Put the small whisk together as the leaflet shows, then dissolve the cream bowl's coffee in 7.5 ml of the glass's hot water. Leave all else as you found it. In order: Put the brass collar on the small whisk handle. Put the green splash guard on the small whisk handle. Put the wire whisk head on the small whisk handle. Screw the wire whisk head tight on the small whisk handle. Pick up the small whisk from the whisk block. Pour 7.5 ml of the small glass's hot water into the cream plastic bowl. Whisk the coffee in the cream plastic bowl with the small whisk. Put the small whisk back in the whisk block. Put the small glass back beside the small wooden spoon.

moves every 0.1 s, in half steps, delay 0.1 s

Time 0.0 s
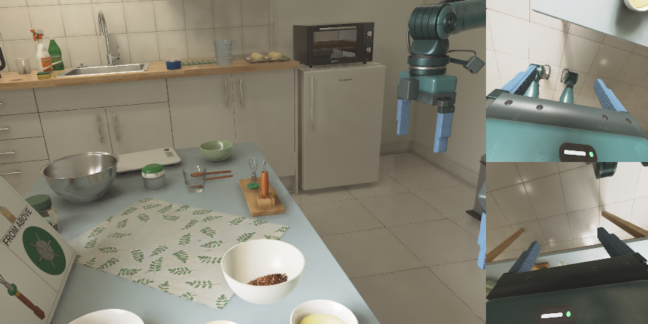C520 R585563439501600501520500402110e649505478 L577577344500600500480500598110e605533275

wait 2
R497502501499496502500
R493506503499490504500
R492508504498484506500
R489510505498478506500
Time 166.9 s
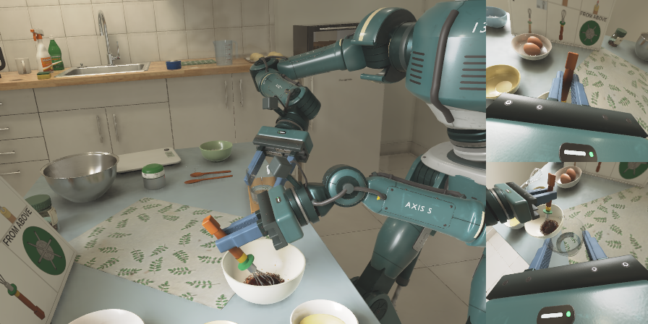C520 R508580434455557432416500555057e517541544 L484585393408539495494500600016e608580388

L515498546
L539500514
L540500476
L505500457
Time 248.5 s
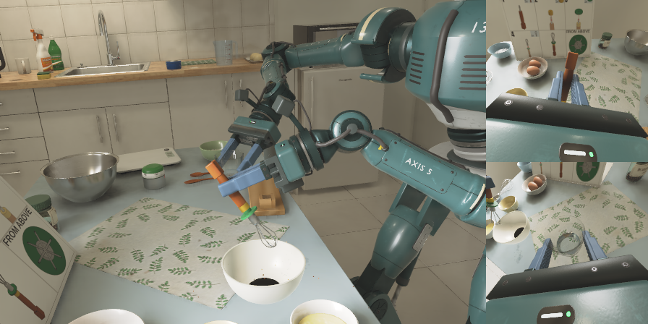C520 R488580461443557441428500569057e528531566 L492564402407536497510533594016e607573379

R456508572500512500500 L538490547420536504500
R451512580500512500500 L538494550422536505500
R447518589500514500500 L538494550422536505500
R448522595499514502500 L538496550421534507500
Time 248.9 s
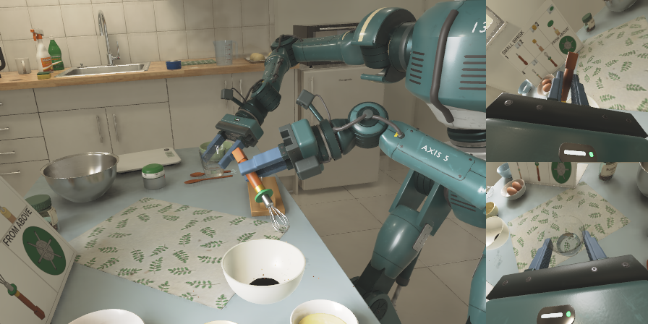C520 R478582478438557447435500576057e536527575 L500562413405532502528580552016e610567370

R449526596499514502500 L539498553420534508500
R454530589500512500500 L537500552421532509500
R458532583502512501500 L534502550420532511500
R468540565502510501500 L534504550419530513500
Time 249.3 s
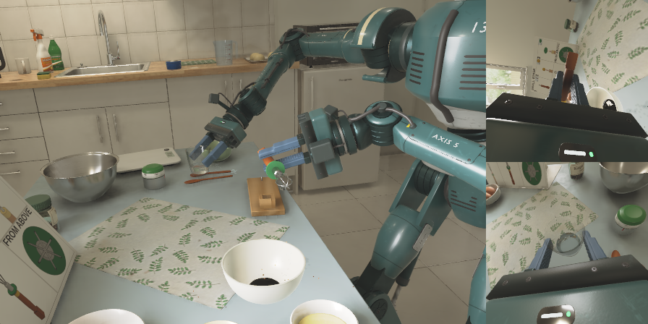C520 R467589498433557453442500582057e542524580 L509562424404528507527595487016e609559364

R480550540 L535506552419528513500
R489556517500502500500 L533510551421528514500
R497558505 L533512551419528515500e471456500
R500540500 L530514549419526515500
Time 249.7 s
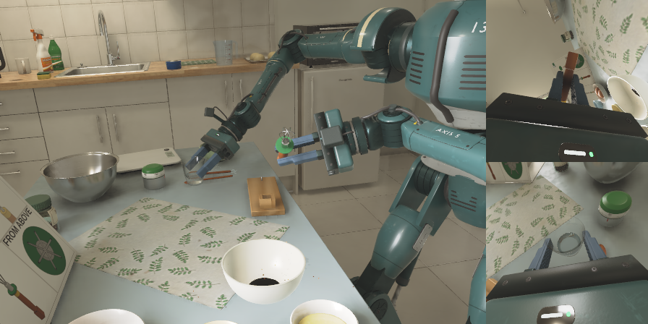C520 R464601504432557454444500583057e539527578 L516564436403522511508570429016e604550363

R500518500 L527514545419524515500
R500510500 L525516541418524517500
R501508498 L523522537423522518500
R500504500 L523538537445516513500
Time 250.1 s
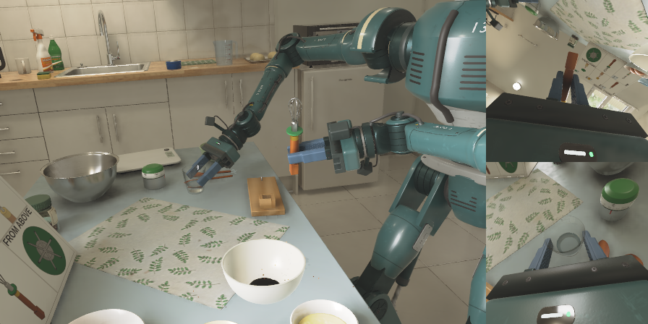C520 R464605504432557454444500583057e538528577 L522568445403518516486515402016e597542366

R502502501 L522554535471508507500
L514566522489504502500
L504568508e500536517
L500550500500500500500
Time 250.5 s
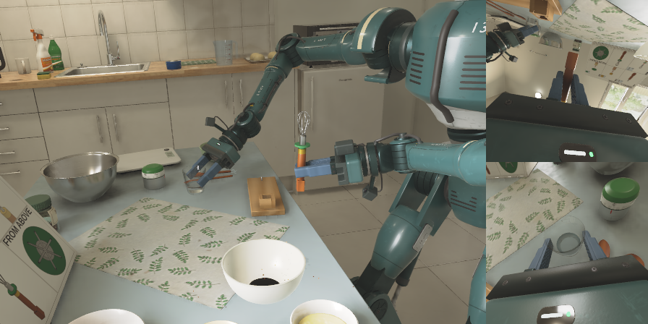C520 R464605504432557454445500583057e538528577 L525581450403517518482500402016e595549371

L500526500
hold
hold
hold
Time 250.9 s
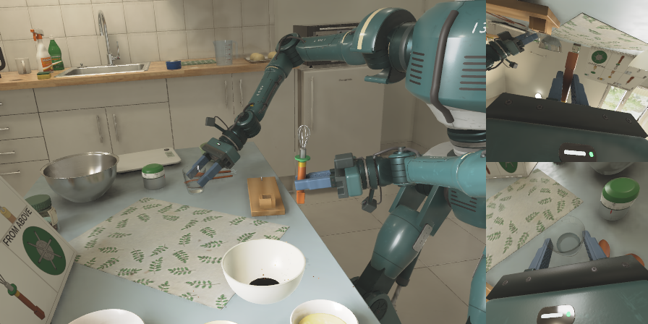C520 R464605504432557454444500583057e538528577 L525585450403517517482500402016e595550372

hold
hold
hold
hold
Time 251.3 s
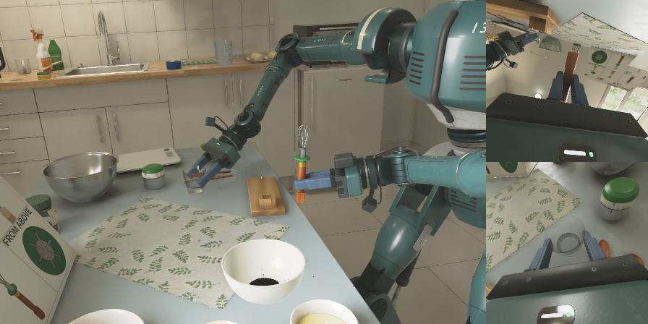C520 R464605504432557454444500583057e538528577 L525585450403517517482500402016e595550372

hold
hold
hold
hold
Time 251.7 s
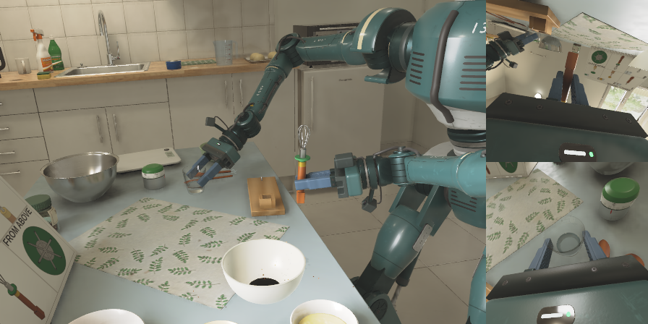C520 R464605504432557454444500583057e538528577 L525585450403517517482500402016e595550372

hold
hold
hold
hold
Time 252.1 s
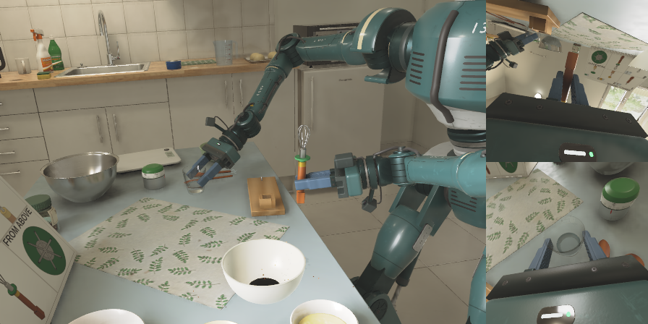C520 R464605504432557454444500583057e538528577 L525585450403517517482500402016e595550372

hold
hold
hold
hold
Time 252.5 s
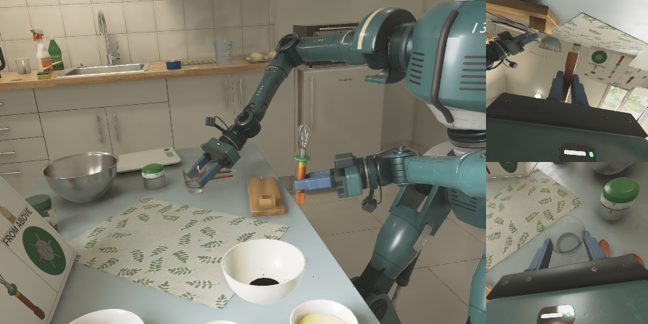C520 R464605504432557454444500583057e538528577 L525585450403517517482500402016e595550372

hold
hold
hold
hold
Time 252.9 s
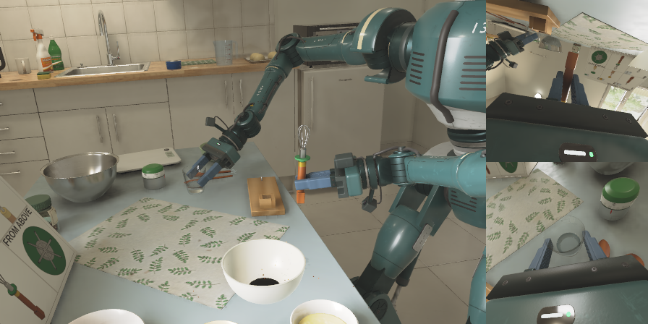C520 R464605504432557454444500583057e538528577 L525585450403517517482500402016e595550372

L479502527
L459506554498500499500
L452506564
L454504561498502499500
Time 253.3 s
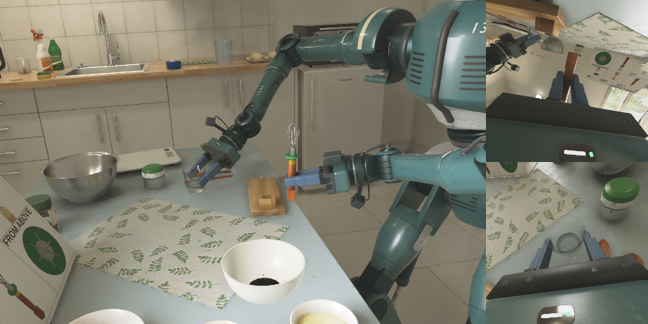C520 R465605504432557454444500583057e538528577 L518586460403518517483500402016e589553381

L454506561e466500561
L455508559499502497500
L468514544
L483520522498500499500
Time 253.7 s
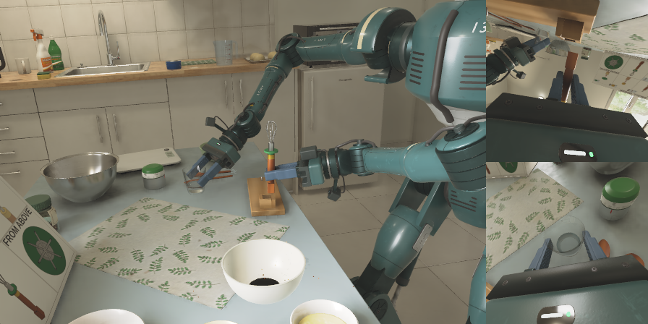C520 R465605504432557454444500583057e538528577 L509588472404519518481500402016e583554394

L492516509
L498512503
L500510500
L501510498
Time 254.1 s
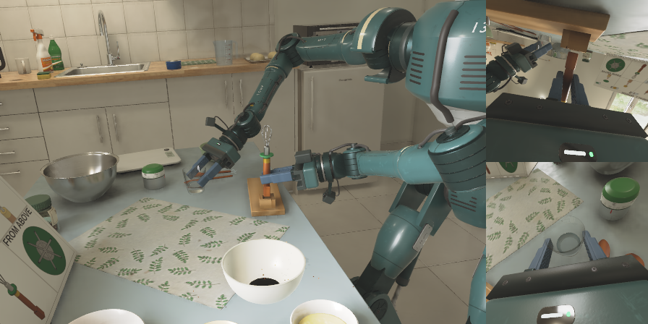C520 R465605504432557454444500583057e538528577 L508591473404519518481499402016e583555396

hold
hold
hold
L499508502
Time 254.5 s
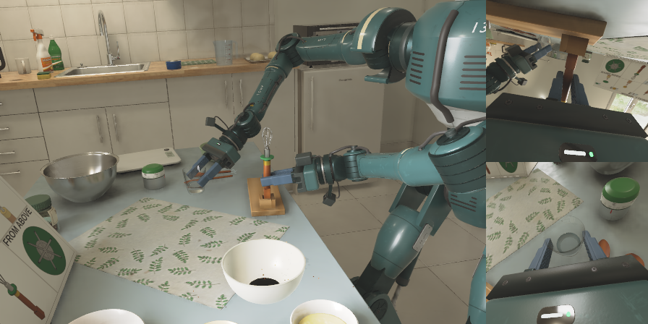C520 R465605504432557454444500583057e538528577 L508592473404519518481499402016e583556396

L499516502
L500518500
L500516500
L500512500
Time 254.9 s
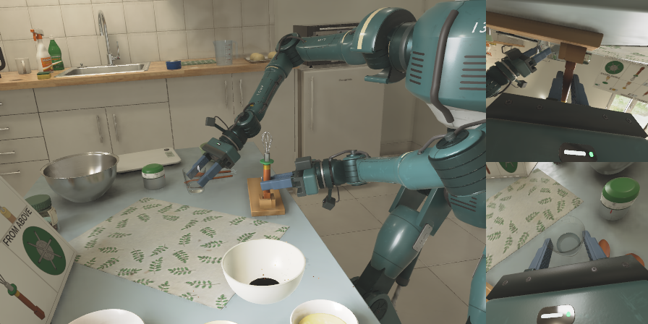C520 R465605504432557454444500583057e538528577 L508595473404519518481499402016e584558397

hold
L500502500
hold
hold
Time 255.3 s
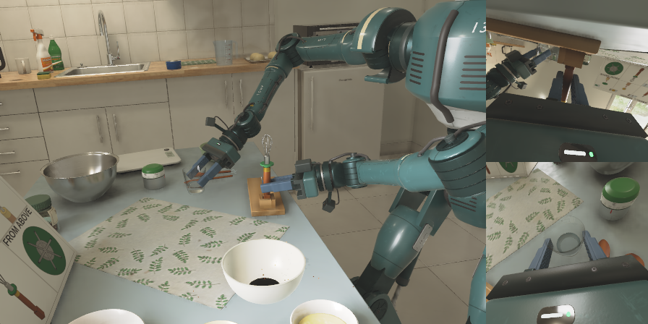C520 R465605504432557454444500583057e538528577 L508596473404519518481499402016e584558397

L500502500
R499504502500500500531 L500502500500500500529
L500502500
hold
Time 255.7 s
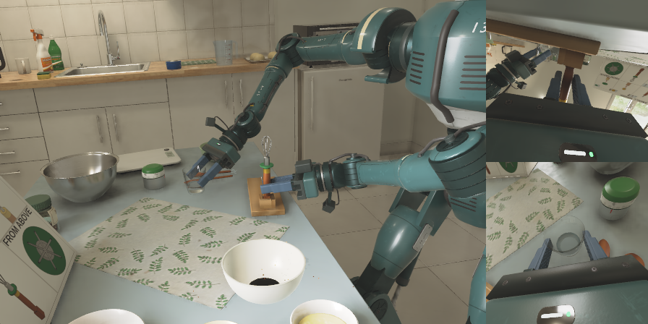C520 R465605504432557454444500583068e538528577 L508596473404519518481499402030e584558397

R498500499
hold
hold
R502496501 L506500499
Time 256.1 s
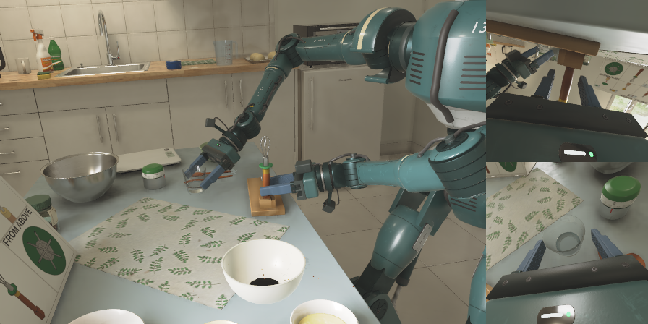C520 R464605504432557454444500583088e538528576 L508596473404519518481499402045e584558397

R513478509 L533494494
R525458517 L563486489
R531452519 L572476486
R531452521 L572468486
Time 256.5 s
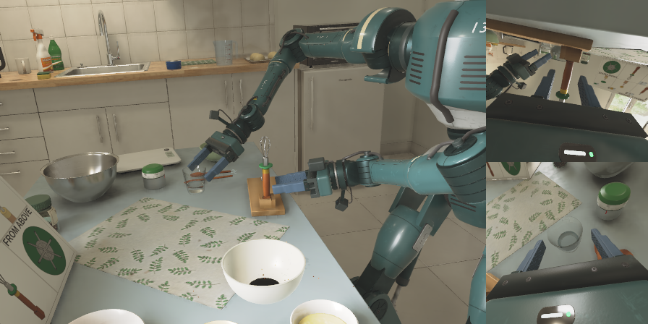C520 R469598507431557455445500583088e544523581 L519593471404520518481499402045e587558391

R533448527e550466529 L569448487500500500500e506480466
R536442532e557462527 L569430487
R539436539e564450524 L567426487
R540436544e569440520 L553438490
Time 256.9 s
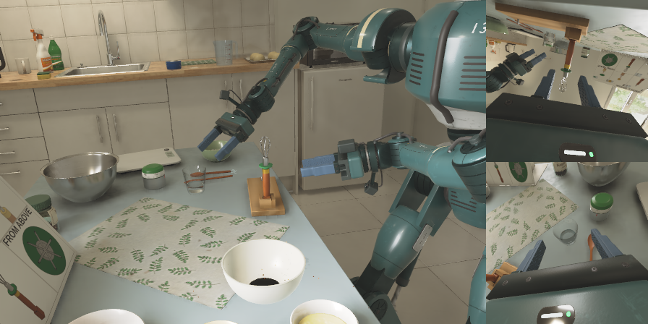C520 R477585514432557455445500583088e556513587 L534580468404520519481499402045e588554384

R536436544e569436516 L528462495
R533444537e560440504
R520466521e538462501
R505492506
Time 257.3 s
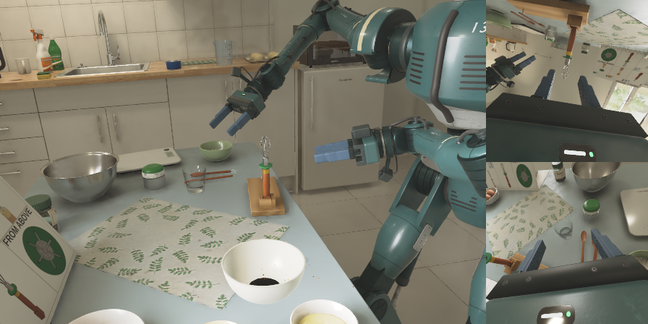C520 R484573521432557455445500583088e569501588 L538575467404520518481499402045e588552383

L500500500
hold
hold
hold
